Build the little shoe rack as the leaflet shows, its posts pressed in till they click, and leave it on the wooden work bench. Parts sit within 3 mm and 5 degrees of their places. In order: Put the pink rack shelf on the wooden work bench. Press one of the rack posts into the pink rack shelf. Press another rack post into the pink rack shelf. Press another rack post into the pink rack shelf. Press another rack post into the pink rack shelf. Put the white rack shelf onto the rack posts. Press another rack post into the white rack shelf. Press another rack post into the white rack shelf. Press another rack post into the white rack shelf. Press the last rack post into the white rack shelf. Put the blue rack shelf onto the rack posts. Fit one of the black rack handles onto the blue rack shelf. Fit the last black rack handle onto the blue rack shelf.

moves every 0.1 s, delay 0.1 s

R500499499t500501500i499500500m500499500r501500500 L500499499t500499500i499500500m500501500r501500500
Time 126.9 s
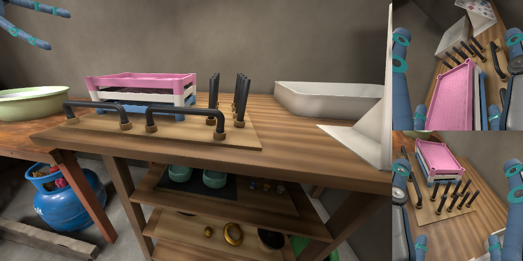C528 R567460296433529569574539556126t500427623i572500623m500572623r428500623e642484214 L426474330599515507508494400126t500573623i573500623m500427623r427500623e369511270 E517528

R499500501498501501500t500509500i491500500m500491500r509500500 L502499500497499501500t500491500i491500500m500509500r509500500
R498501504495504502500t500512500i488500500m500488500r512500500 L506500501493498503500t500488500i488500500m500512500r512500500
R496502508490508505500t500511500i489500500m500489500r511500500 L512501502487496506500t500489500i489500500m500511500r511500500
R493505512485512508500t500508499i490500499m500490499r510500499 L517502503481493509500t500492500i489500500m500511500r511500500
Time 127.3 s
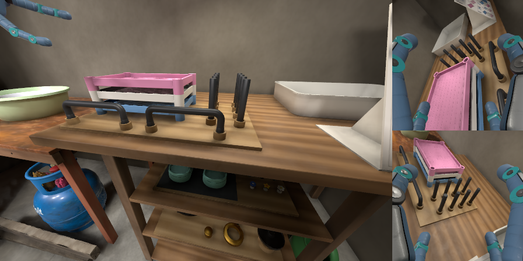C528 R566461298436531570575546548109t500439623i561500624m500561624r439500624e642482216 L429474330598520508511485402110t500562623i562500623m500438623r438500623e367508270 E517528

R491507516481515510500t500506500i490500500m500490500r510500500 L521503504477490511500t500494500i489500500m500511500r511500500
R491508518479518511500t500505500i489500500m500489500r511500500 L523504505476488511500t500495500i489500500m500511500r511500500
R491508518479520512500t500506500i488500500m500488500r512500500 L524504504475487511500t500495500i489500500m500511500r511500500
R490508518480521512500t500507500i489500500m500489500r511500500 L525503504475485511500t500494500i489500500m500511500r511500500
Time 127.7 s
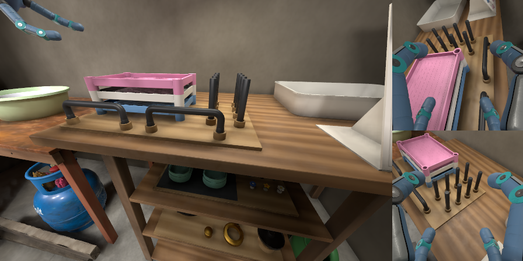C528 R563465305448543574573567512090t500446623i549500623m500549623r451500623e640475226 L439477332591540513532455417091t500555624i550500623m500450623r450500623e362494271 E517528

R490508519481522512500t500508500i489500500m500489500r511500500 L525503503475483511500t500492500i489500500m500511500r511500500
R491508519483522513500t500508500i488500500m500488500r512500500 L525504502476483510500t500492500i488500500m500512500r512500500e497444507
R491508517484522512500t500508500i488500500m500488500r512500500 L524504502478482510500t500491500i488500500m500512500r512500500e501443507
R492508515486522511500t500508500i488500500m500488500r512500500 L523503501481482509500t500492500i495500500m500505500r505500500e507450510
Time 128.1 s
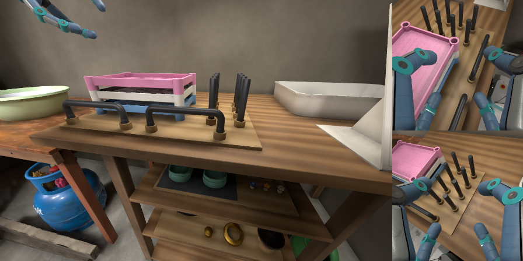C528 R560469314463555575557577471068t500455623i536500624m500536624r464500624e634472241 L449480334578560517559438448069t500545624i537500624m500463624r463500624e360470275 E517528

R493507515488521511500t500511500i487500500m500487500r513500500 L520503501483482508500t500489500i495500500m500505500r505500500e510471515
R493508516489522511500t500512500i487500500m500487500r513500500 L521503500483480508500t500497499i497500499m500503499r503500499e514493525
R493509518489524511500t500512500i487500500m500487500r513500500 L524505499482478508500t500487496i478500492m500522492r522500492e519504533
R493509519489526512500t500513500 L525505499483477508500t500494500i499500500m500501500r501500500e525504537
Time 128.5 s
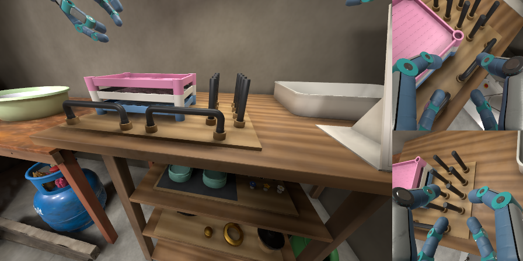C528 R557474321478563574530577443041t500468623i522500624m500522624r478500624e626471253 L458483334564574520577438484052t500536623i529500622m500471622r471500622e366464285 E517528

R493510518490527512500t500513499i493500499m500493499r507500499 L526505498483475509500t500483495i480500492m500520492r520500492
R494510518492528512500t500513499i495500499m500495499r505500499 L526505496484473509500t500500502i509500503m500491503r491500503
R495509519493528512500t500505498i491500496m500491496r509500496 L526504494486472508500
R496510518494528511500t500515492i473500484m500473484r527500484 L525505492487472508500
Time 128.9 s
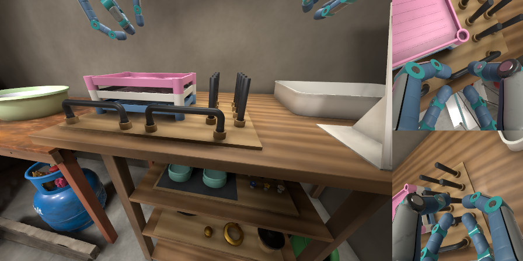C528 R555478330495571570489570429019t500482622i515500623m500515623r485500623e615471263 L469485333545586523582450528040t500529622i525500622m500475622r475500622e380464301 E517528

R496510519495529511500t500503500i499500500m500499500r501500500 L525506491488471508500t500503501
R497511519497530510500t500512494i486500491m500486491r514500491 L524506490490470508500
R498511518498530510500t500494505i509500505m500507504r491500505e475499515 L523506488492470508500
R499510518500530509500t500501500i497500498m500495498r503500498e477492513 L522506486493470508500i501500500m500499500r499500500
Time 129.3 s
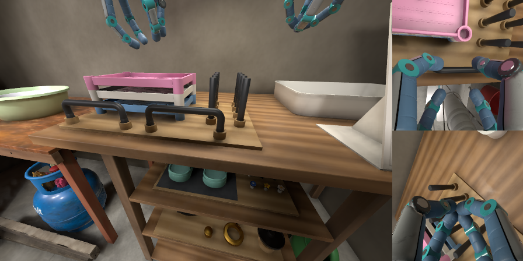C528 R555484338513576564449560439004t500490619i506500619m500508620r494500619e604471271 L478489329523594524566467567049t500531623i531500623m500469623r469500623e398462313 E517528

R501510519501530508500t500503499i492500496m500490495r508500496e479487511 L521507485495470508500e543485517
R502512519502530508500t500498502i506500503m500505502r494500503e480486510 L520508484496470509500e541476512
R504510518503530508500i508500504r492500504e479488509 L520507484498469508500e541469506
R505511517504530507500e476495509 L520509484500469508500e543469502
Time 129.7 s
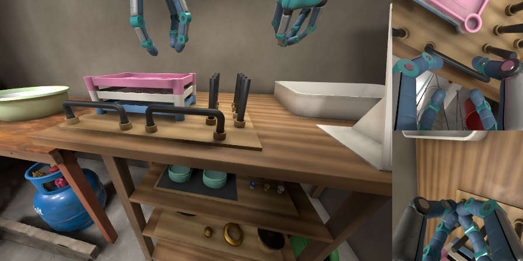C528 R556489347530578555421553469010t500487622i510500622m500511622r490500622e595466275 L487493323499597524534478592050t500531623i532500623m500468623r468500623e416453318 E517528

R505511517505530506500e476495509 L519511485501469508500e543470500
R506510515506528505500e477497507 L518513486503470508500e545475497
R507509514506524504500e480501506 L516513487504471508500e544479495
R512514517505515503500 L512514490505475507500e537488495
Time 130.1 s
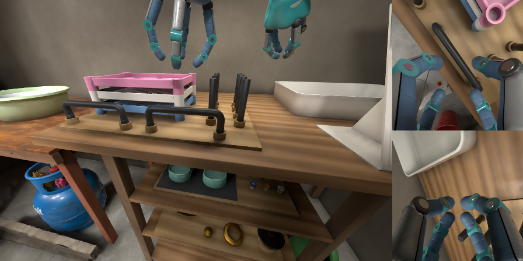C528 R559495354545577545412547508015t500485623i514500623m500514623r486500623e584465279 L494499318476595522494476597050t500531623i532500623m500468623r468500623e435442317 E517528

R516518522503507501500 L507513494505480506500e529498497
R521524527 L504511496504485504500e519500498
R522529529500500500500 L501507498503490502500e510498498
R521529525 L500502499e504499499
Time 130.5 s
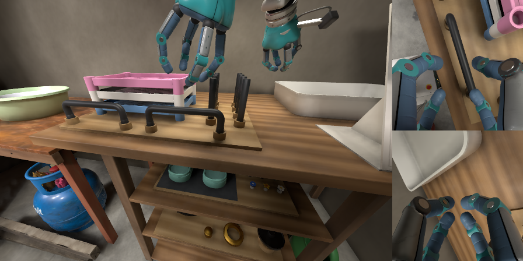C528 R568506365547577544412545515015t500485623i514500623m500514623r486500623e579469280 L496504316465591521473468591050t500531623i532500623m500468623r468500623e444440316 E517528

R516528519 Le502501500
R509522511 L500499499500500500500
R503516505
R501507501
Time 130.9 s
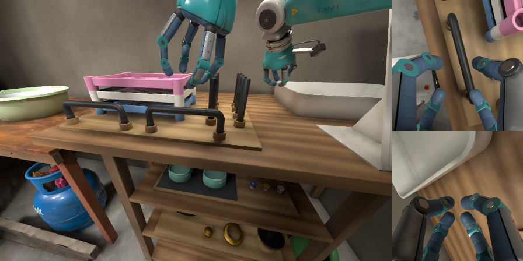C528 R573516371547577544412545514015t500485623i514500623m500514623r486500623e574474281 L496504316464591521472468591050t500531623i532500623m500468623r468500623e445440316 E517528

hold
hold
hold
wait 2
R499497498 L499497499
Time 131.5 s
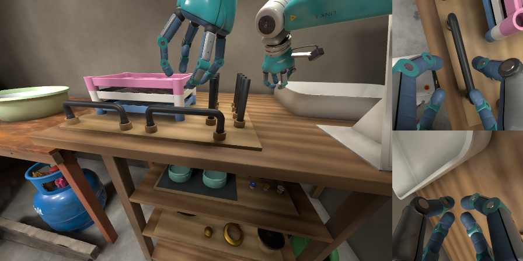C528 R573517371547577544412545514015t500485623i514500623m500514623r486500623e574474281 L496504316464591521473468591050t500531623i532500623m500468623r468500623e445440316 E517528

hold
hold
hold
R501506500
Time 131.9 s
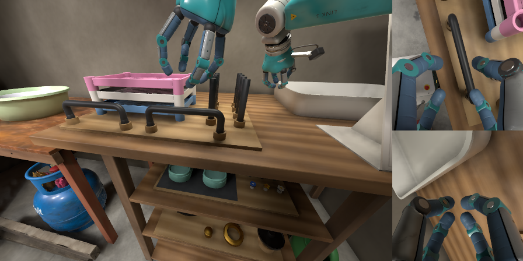C528 R572516371547577544412545514015t500485623i514500623m500514623r486500623e575474280 L496504316464591521473468591050t500531623i532500623m500468623r468500623e445440316 E517528

R502515500
R503521499500499500500
R504521499
R508516499
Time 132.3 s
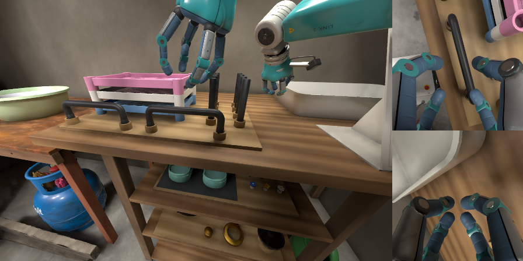C528 R574525371546577545412545513015t500485623i514500623m500514623r486500623e575479280 L496504316464591521473468591050t500531623i532500623m500468623r468500623e445440316 E517528

R511509499
R514502499
R516500498
R516498498
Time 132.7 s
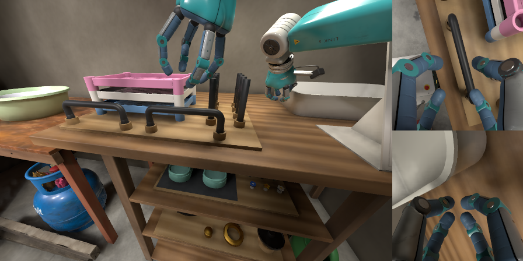C528 R580528371546577545412545514015t500485623i514500623m500514623r486500623e579480279 L496504316464591521473468591050t500531623i532500623m500468623r468500623e445440316 E517528

R515498498
R515498498
R514499498
R509499498
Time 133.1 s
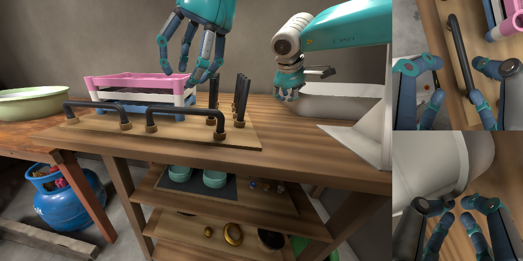C528 R586528370546577545412546513014t500486623i514500623m500514623r486500623e584480278 L496504316464591521473468591050t500531623i532500623m500468623r468500623e445440316 E517528

hold
Rt500498500
hold
R501498499
R504498499500502500500
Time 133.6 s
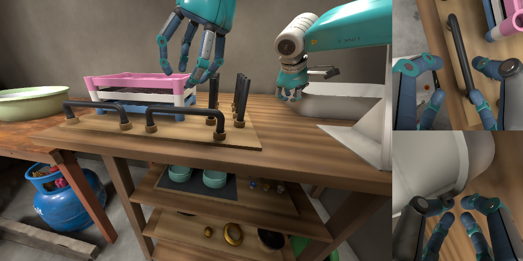C528 R587528370546577545412545513016t500485623i514500623m500514623r486500623e584481278 L496504316464591521473468591050t500531623i532500623m500468623r468500623e445440316 E517528

R507498499500505500500
R508498499500506500500
R507498499500506500500
Rt500499501
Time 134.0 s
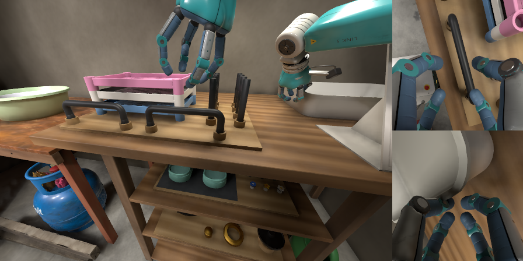C528 R590528370550577541413545520015t500485623i514500623m500514623r486500623e582480279 L496504316464591521473468591050t500531623i532500623m500468623r468500623e445440316 E517528

R502499499
hold
hold
hold
R495497500t500501500
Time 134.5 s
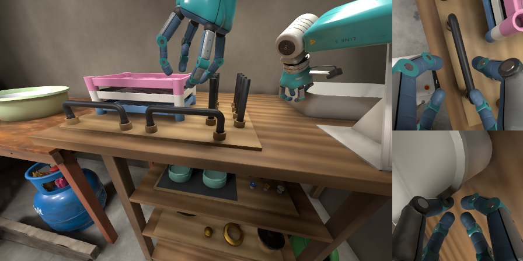C528 R590528370550577540413546521016t500484624i514500623m500514623r486500623e582480279 L496504316464591521473468591050t500531623i532500623m500468623r468500623e445440316 E517528

R489494501
R484489502
R482486502
R483490497500499500500
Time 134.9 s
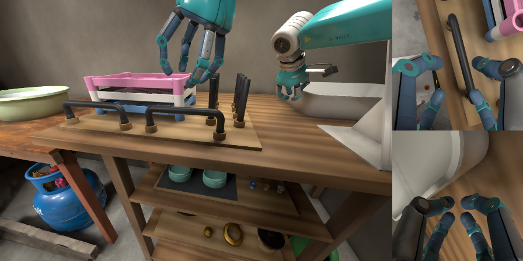C528 R586525371550577540413545521015t500485623i514500623m500514623r486500623e577478280 L496504316464591521473468591050t500531623i532500623m500468623r468500623e445440316 E517528

R483495492500496500500
R486498489500490500500
R486499490500484500500
R486499489499480500500
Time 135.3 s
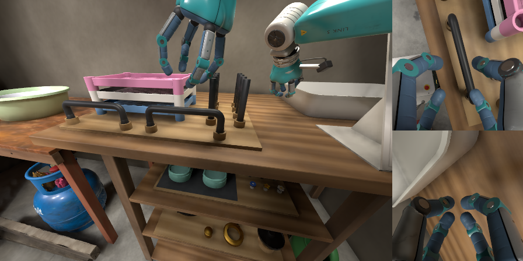C528 R579524368546577545412546512015t500485623i514500623m500514623r486500623e586479278 L496504316464591521473468591050t500531623i532500623m500468623r468500623e445440316 E517528

R485499488499477501500
R484499488499476501500
R484498488499476501500
R484498489499476500500
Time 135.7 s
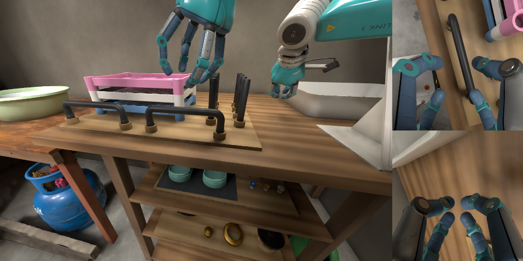C528 R571524363528577557413545481015t500485623i514500623m500514623r486500623e598480273 L496504316464591521473468591050t500531623i532500623m500468623r468500623e444440316 E517528

R484499489499476500500
R484499489499476501500
R484498489499477501500
R484498488499477500500
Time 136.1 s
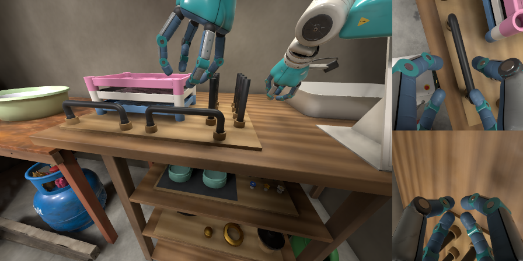C528 R564523358506578562425544451015t500485623i514500623m500514623r486500623e606481269 L496504316464591521473468591050t500531623i532500623m500468623r468500623e445440316 E517528

R484499488498476500500
R485498490499478501500
R487498491499481501500
R488499492499487500500
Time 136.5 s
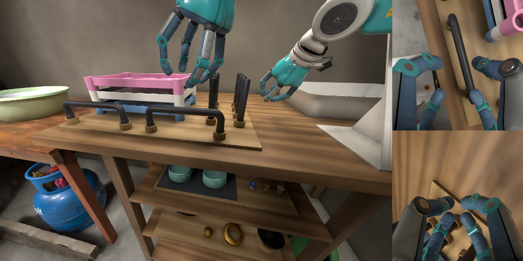C528 R557523354485579560445544429015t500485623i514500623m500514623r486500623e610481266 L496504316464591521473468591050t500531623i532500623m500468623r468500623e445440316 E517528

R489499493500492500500
R493499495
hold
hold
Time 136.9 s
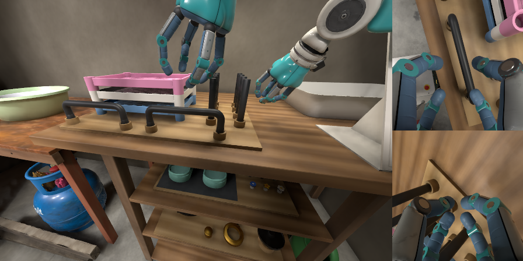C528 R553523351479579558452543424015t500485623i514500623m500514623r486500623e610481266 L496504316464591521473468591050t500531623i532500623m500468623r468500623e445440316 E517528

hold
R499508500
R497519501
R496527502
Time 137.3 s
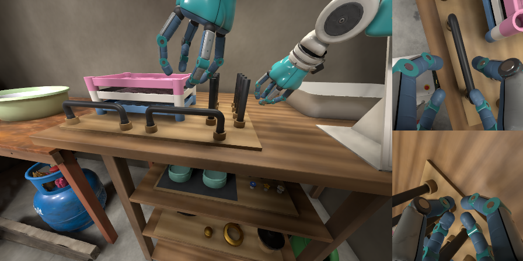C528 R553527352479579558452543424015t500485623i514500623m500514623r486500623e609484266 L496504316464591521473468591050t500531623i532500623m500468623r468500623e445440316 E517528

R495527502
R492520501
R488512502
R486505502
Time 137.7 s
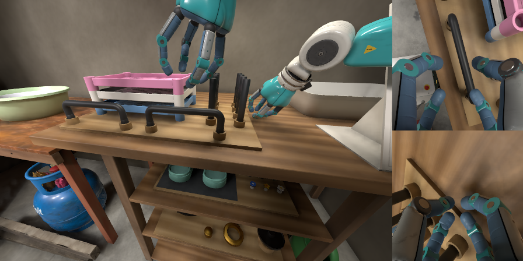C528 R549537353479579558452543424015t500485623i514500623m500514623r486500623e606489267 L496504316464591521473468591050t500531623i532500623m500468623r468500623e445440316 E517528

R485501502
R483498502
R480497503m500503502
R482497502m500505502
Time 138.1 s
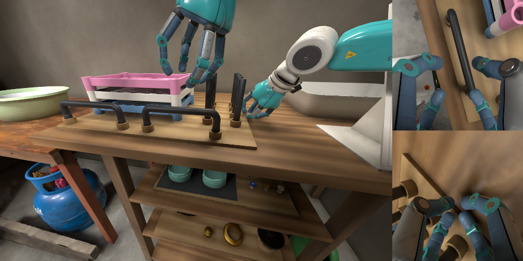C528 R544537354480579558452543424012t500485623i514500623m500511622r486500623e602489269 L496504316464591521473468591050t500531623i532500623m500468623r468500623e445440315 E517528

R483498502 L500498498
R483498502m500506502
R483498502m500507503
R488498501m500508503
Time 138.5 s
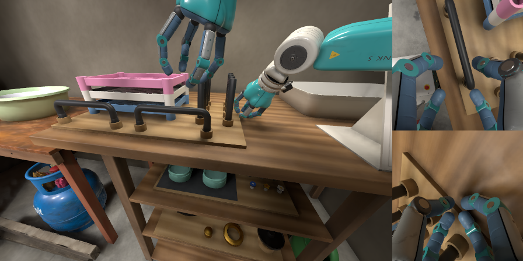C528 R539537355480579558452543424012t500485623i514500623m500511622r486500623e597490272 L496504316464591521473468591050t500531623i532500623m500468623r468500623e445440316 E517528

Rm500508503
Rm500509503
Rm500509503
Rm500510503
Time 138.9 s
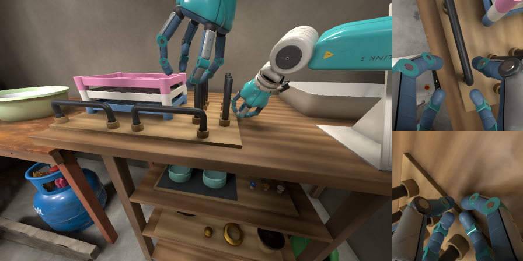C528 R538537356479579558452543424013t500485623i514500623m500512622r486500623e597490272 L496504316464591521473468591050t500531623i532500623m500468623r468500623e445440316 E517528

hold
hold
Rm500509503
Rm500509503
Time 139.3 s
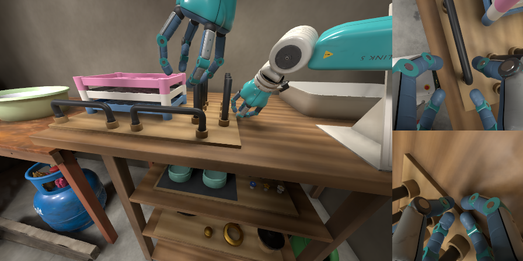C528 R538537356479579558452543424015t500485623i514500623m500514623r486500623e597490272 L496504316464591521473468591050t500531623i532500623m500468623r468500623e445440316 E517528

Rm500509503
Rm500509503
hold
hold
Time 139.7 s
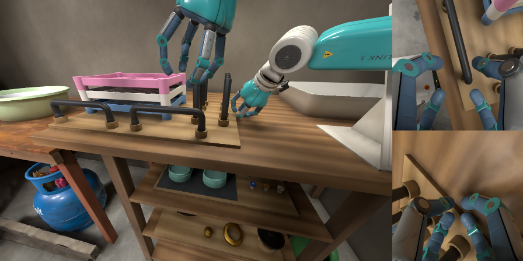C528 R538537356479579558452543424016t500485623i514500623m500515623r486500623e596490272 L496504316464591521473468591050t500531623i532500623m500468623r468500623e445440316 E517528

hold
hold
hold
hold
R503498498t500493500i507500500m500515502r493500500
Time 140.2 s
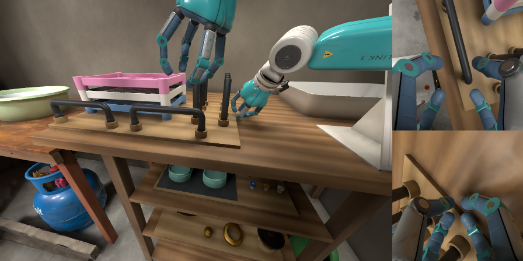C528 R538537356479579558452543424016t500485623i514500623m500515623r486500623e596490272 L496504316464591521473468591050t500531623i532500623m500468623r468500623e445440316 E517528

R508496497t500484500i516500500m500526501r484500500
R513491496t500484500i516500500m500527499r484500500
R516487494m500521498e515490495
R513487488m500514498
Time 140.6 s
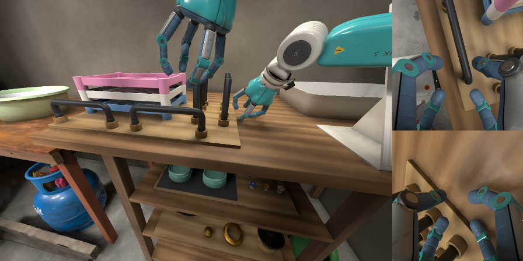C528 R543534354479579558452543424057t500470624i529500623m500540624r471500623e601488270 L496504316464591521473468591050t500531623i532500623m500468623r468500623e445440315 E517528

R508489481500501500500i503500500m500496500r497500500
R507490469497506500500m500490500
R508487459495511501500m500488501
R509484453493515501500m500492500
